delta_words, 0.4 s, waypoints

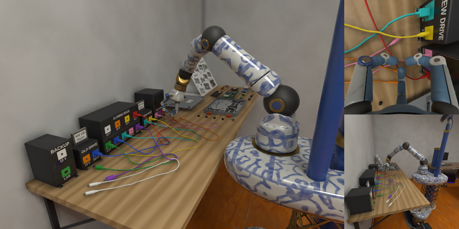R -32 427 1195, -38 92 3, -38 -19 91, 17, tips 0 -17 132, 14 9 132, -14 8 132. Base. Camera 494, -1 34 94, 100 4 0

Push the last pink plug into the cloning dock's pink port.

R left 1 down 7 away 10 cw 1 tipleft 1 open 1t500500500i501500501m500500500 B500500500
